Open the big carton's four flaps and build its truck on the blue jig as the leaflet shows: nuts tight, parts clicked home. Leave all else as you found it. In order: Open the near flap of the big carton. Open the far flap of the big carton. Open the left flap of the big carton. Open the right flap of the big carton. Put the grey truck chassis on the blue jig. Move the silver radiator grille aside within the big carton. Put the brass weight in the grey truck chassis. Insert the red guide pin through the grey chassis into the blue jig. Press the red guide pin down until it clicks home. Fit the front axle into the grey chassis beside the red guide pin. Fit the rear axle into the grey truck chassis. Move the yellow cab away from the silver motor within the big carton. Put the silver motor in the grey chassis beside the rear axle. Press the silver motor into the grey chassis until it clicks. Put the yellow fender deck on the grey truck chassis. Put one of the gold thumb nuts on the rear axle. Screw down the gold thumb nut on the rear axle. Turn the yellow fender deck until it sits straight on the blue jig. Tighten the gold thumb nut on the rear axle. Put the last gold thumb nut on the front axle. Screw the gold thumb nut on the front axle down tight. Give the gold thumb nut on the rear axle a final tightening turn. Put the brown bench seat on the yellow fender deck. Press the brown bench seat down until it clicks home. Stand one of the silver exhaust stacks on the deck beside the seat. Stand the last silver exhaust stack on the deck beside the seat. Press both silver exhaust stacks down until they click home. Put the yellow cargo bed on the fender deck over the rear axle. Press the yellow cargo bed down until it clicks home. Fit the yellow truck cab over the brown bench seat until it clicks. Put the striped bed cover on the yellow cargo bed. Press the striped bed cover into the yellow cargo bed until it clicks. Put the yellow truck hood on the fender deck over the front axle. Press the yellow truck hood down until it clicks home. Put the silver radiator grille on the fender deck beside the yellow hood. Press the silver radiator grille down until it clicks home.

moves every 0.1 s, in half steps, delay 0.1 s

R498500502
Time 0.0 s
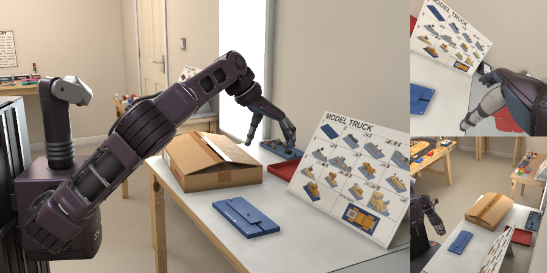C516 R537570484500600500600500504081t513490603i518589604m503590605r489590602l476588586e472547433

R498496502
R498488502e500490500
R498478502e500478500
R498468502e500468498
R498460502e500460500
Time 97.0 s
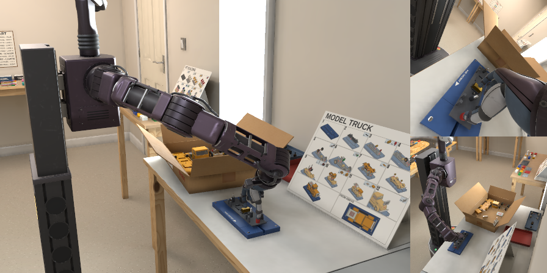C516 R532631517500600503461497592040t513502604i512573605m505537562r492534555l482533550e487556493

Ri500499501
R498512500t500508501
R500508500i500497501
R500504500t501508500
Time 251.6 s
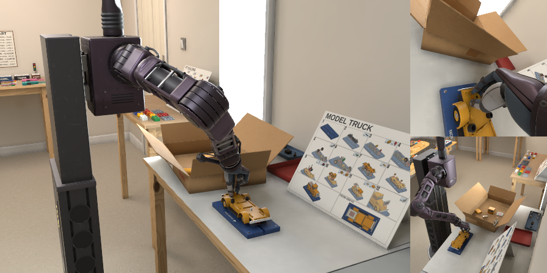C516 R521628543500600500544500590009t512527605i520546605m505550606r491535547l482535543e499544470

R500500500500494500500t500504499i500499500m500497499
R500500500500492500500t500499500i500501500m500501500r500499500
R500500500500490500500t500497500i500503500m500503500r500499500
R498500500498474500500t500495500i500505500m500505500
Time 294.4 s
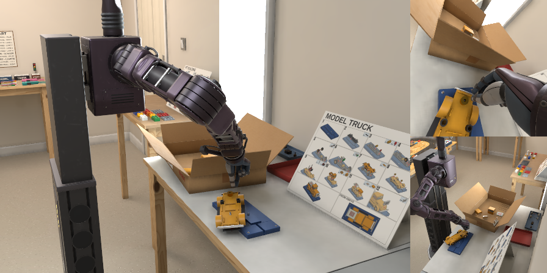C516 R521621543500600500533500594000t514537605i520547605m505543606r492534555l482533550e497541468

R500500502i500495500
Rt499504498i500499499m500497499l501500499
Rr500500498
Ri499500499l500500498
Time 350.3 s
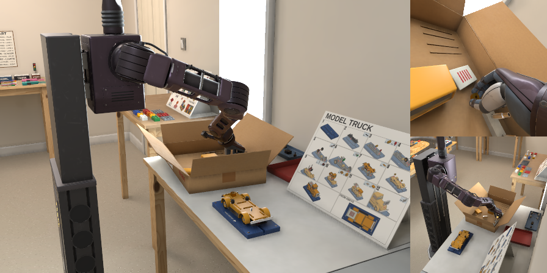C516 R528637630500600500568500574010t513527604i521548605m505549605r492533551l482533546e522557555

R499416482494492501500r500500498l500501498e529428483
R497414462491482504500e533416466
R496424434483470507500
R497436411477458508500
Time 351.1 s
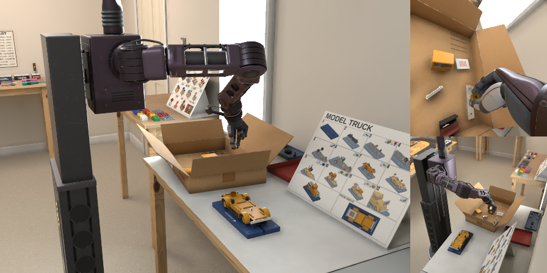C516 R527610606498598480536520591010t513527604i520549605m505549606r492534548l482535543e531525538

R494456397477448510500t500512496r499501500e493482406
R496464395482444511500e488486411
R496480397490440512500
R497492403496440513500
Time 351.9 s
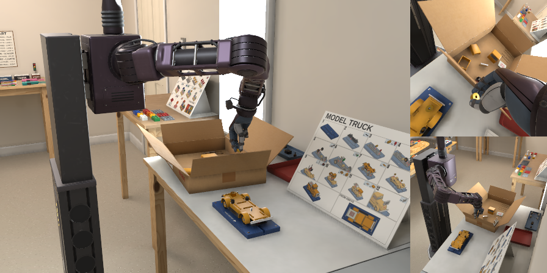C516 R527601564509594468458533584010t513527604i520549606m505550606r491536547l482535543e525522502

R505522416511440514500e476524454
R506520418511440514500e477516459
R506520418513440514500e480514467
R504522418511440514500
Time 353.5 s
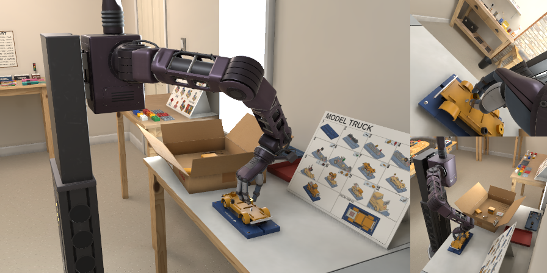C516 R531623518499600500412500453010t513527604i520549606m505550606r491536547l482535543e521534495

hold
R498500502
hold
hold
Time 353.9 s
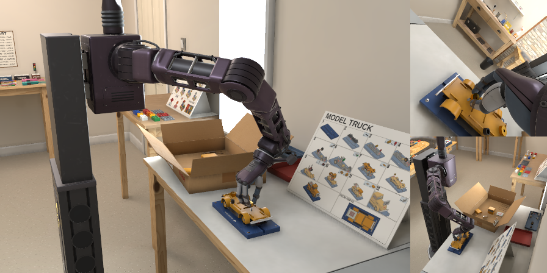C516 R531625518500600500412500452010t512526604i520548605m505550606r491536547l482535543e522535495

Rt501512496
hold
hold
R500498500
R504498497500500502500
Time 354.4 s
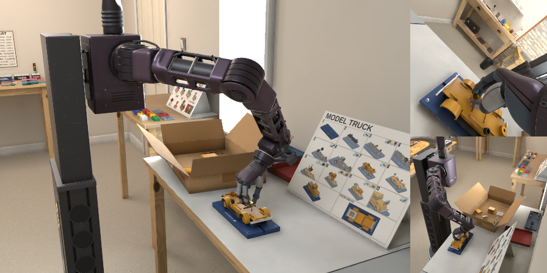C516 R531625518500600500412500452010t512526604i520548605m505550606r491536547l482535543e522535495

hold
R500498500
R500498500
Rt502512497m499493497
hold
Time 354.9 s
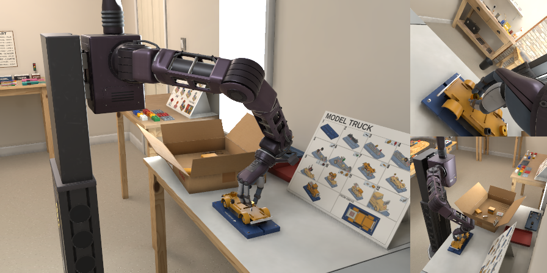C516 R532625517499600501412499452010t512526604i520548605m505550606r491536547l482535543e522535495

hold
hold
R498502500
R498506500
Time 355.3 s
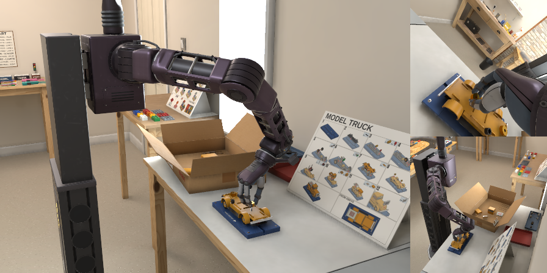C516 R532625517499600501412500452010t513526604i520548605m504549606r491536547l482535543e522535495

R498506502
R498506502498502498500
hold
R498502500500500500500
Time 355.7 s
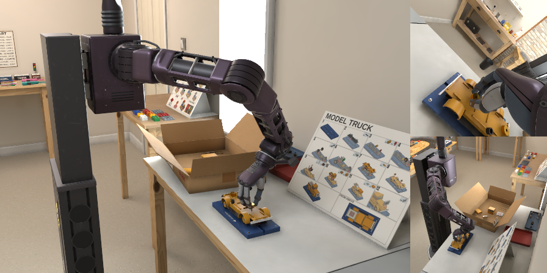C516 R532626517500600500412500452010t513526604i520548605m504549606r491536547l482535543e522536496

hold
hold
hold
R498500502
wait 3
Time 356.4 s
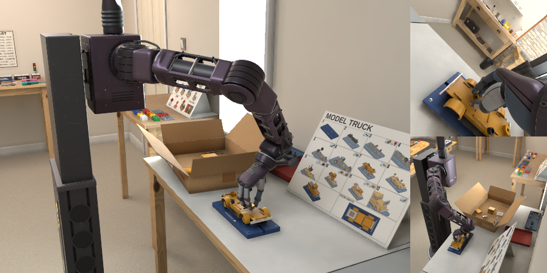C516 R532627517499600500412500452010t513526604i520548605m504549606r491536547l482535543e522536496

R498502500
R498504500
R498504500
hold
R498500502
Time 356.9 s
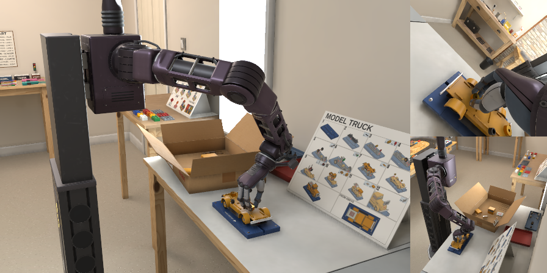C516 R532627517499600500412500452010t513526605i520548605m504549606r491536547l482535543e522537497

Rt500512496
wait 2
R498500500500530498500
R498500500500562498500e488500480
R498500500500580500500
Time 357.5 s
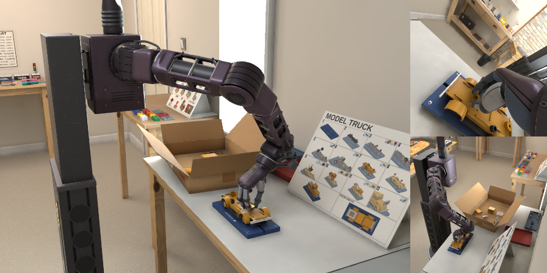C516 R532628517500600500406500465010t512526604i520548605m504549606r491536547l482535543e522537496

R498500500500586500500
R498500500500592500500
R498500502500596500500
R498500502502598498500
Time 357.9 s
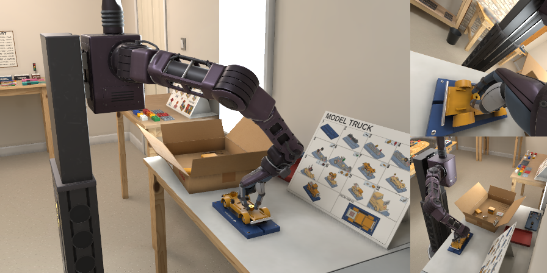C516 R532628517500600500404500528010t512527604i520548605m504549606r491536547l482535543e517538489

R498500502502598498500
R500500502500600500500
R500500502500600500500
R500500502502594500500
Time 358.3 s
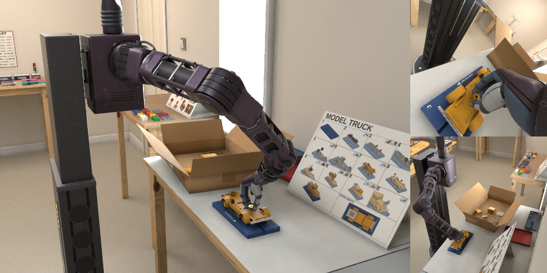C516 R532628518500600499446500584009t512527604i520548605m504549606r491536547l482535543e508538477

R500500502502590500500
R500500502500584498500
R500500502500576498500
R500500502502546500500
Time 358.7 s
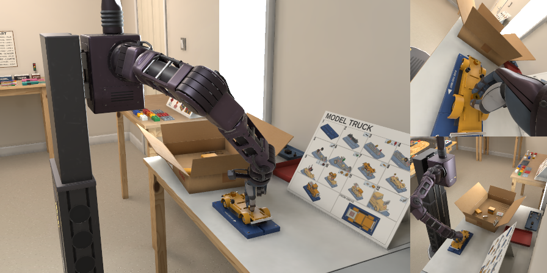C516 R532628518500600500506500600009t512527604i520548605m504549606r491536547l482535543e498536468

hold
R500500502500502500500
hold
hold
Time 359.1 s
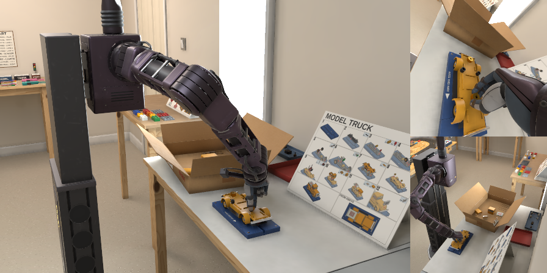C516 R532628518500600501520499598009t512527604i520548605m504549606r491536547l482535543e495535466

hold
R498500500500496500500t500506498i500497499m500497498
R498500498500492500500t500499500i500499500m500499500
R498500498498492500500t500498500i500502500m500502500
R498500500498488500500t500495500i500504500m500504500
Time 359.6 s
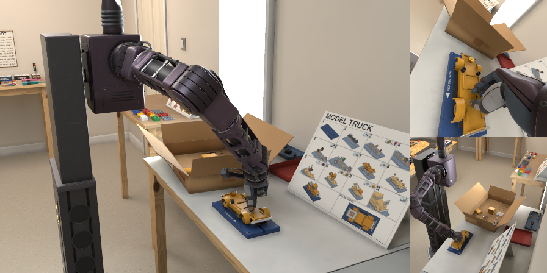C516 R532628517500600501518499598011t512526604i521550606m504551606r491536547l482535543e495535466

R498500500500472500500t500492500i500509499m500508499r500500501l500500501
R498498502500450500500t500495500i500509499m500509499r500497503l500498504
R498494502500432500500i499507499m501505499r500498505l500499503
R501494504500420498500t501500500i499502500m501501500r500499503l501499505
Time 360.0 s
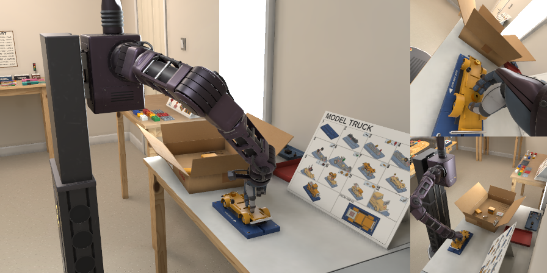C516 R532627517500600500492500600026t512520604i520558605m504559605r491534549l482534545e497536468

R500496502498412498500r500500502e550510540
R500498502498408500500r500501503l501499503
R500498502498404500500i500499500l500499502
R500500502498402500500r500501503l500500501
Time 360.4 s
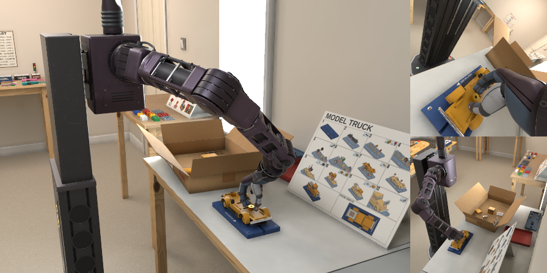C516 R532627517501600501435500576026t513520604i519559605m505559605r492534553l482533549e506538475

R500500502498402500500r500500502l500500501e549506556
R500498502498402500500
R500498502498402500500
R500500502498406500500
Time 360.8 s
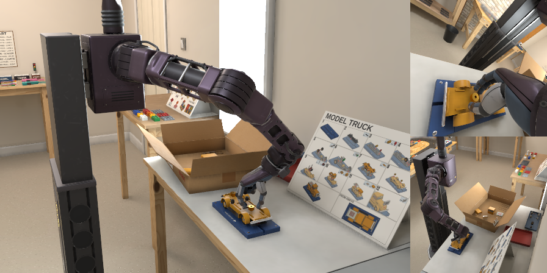C516 R532627517500600501401500515026t513520604i520558605m505558605r492534555l482533550e515540486

R498502500498410498500e527494538
R498504500498414498500
R500504502498420500500e520488531
R498504502500428500500
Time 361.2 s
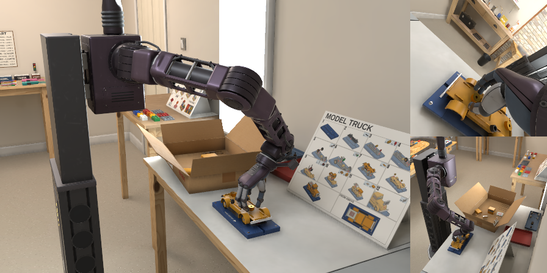C516 R532627517500600500412500453026t513520604i520558605m505558605r492534555l482533550e520539493

R498502502500456500500
hold
hold
R498498500500504500500t500504500i500496500m500495500
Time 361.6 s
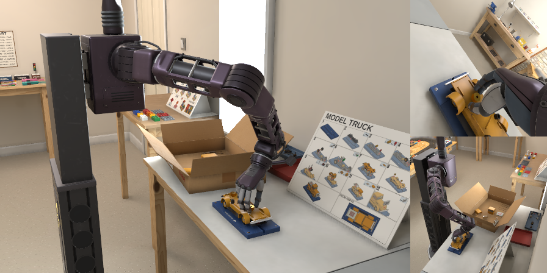C516 R532628517500600500428500431026t513520604i520558605m505558605r492534555l482533550e522538497

R498498502500506498500
R498498500500508498500i500496500m500495500
R498500500500512500500t500503500i500496500m500495500
R498500500500528500500t500503500i500496500m500495500e500500500
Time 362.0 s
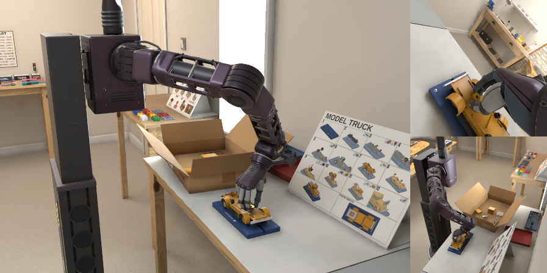C516 R532628517501600500425501434018t513524604i520554605m505553605r492534555l482533550e522538496

R496500503500548500500t500503500i500496500m500499500
R498498502500568500500t500499500i500496500
R498500500500580500500i500496500
R498500500500588500500t500502499i500500499m500498499
